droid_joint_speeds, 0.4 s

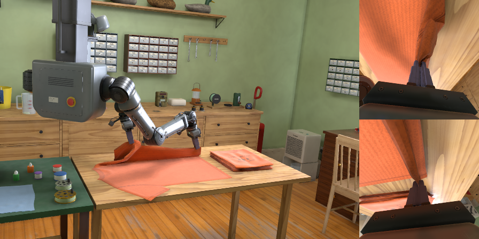R joints 31 18 8 71 9 -88 25, 621 -506 77, 22 -26 -94, 75 66 -1, 3. L joints 88 -10 -98 99 -70 -12 144, 308 -189 144, 8 -26 -96, 81 58 -9, 6. Torso joints 429. Base. Camera -1517 -968 692, 94 26 -20, 28 -96 7

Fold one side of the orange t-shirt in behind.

[-0.10, 0.01, 0.11, 0.07, -0.02, 0.02, -0.06, 0.98, -0.14, -0.27, -0.06, -0.14, 0.00, -0.14, 0.29, 0.92, -0.001, 0.000, 0.000, 0.000]
